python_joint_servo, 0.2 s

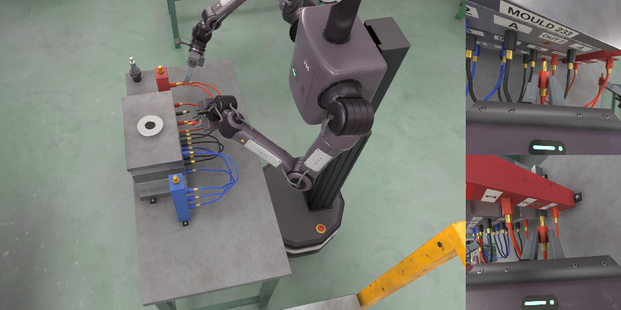R joints 41 85 -77 92 -17 31 117, 474 -372 154, 45 62 -64, -2 -70 -71, 16. L joints 13 2 -36 106 -43 -76 91, 465 -99 211, 45 -37 -81, 2 -91 42, 16. Torso joints 753. Base. Camera 519 769 1348, -12 -52 -85, -98 20 1
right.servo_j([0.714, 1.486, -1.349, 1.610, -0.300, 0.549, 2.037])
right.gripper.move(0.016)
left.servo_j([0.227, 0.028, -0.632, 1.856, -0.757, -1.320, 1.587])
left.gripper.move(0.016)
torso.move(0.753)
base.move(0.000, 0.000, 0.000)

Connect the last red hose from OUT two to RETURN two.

right.servo_j([0.703, 1.421, -1.351, 1.583, -0.313, 0.541, 2.012])
right.gripper.move(0.000)
left.servo_j([0.245, 0.007, -0.629, 1.799, -0.768, -1.311, 1.563])
left.gripper.move(0.000)
